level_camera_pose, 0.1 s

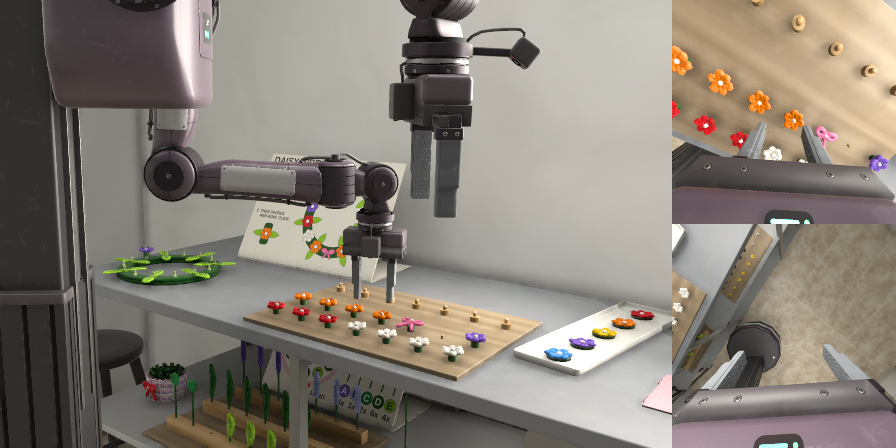R 100 104 720, 0 100 0, 8 0 -100, 110. L 74 366 1265, 0 100 0, 97 0 -25, 50. Base. Camera 434, 0 18 98, 100 -1 0
R525526430500600500508500400110 L518592566500600500597500475050 B500500500

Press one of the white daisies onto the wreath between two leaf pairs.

L521592553500600501598500480050
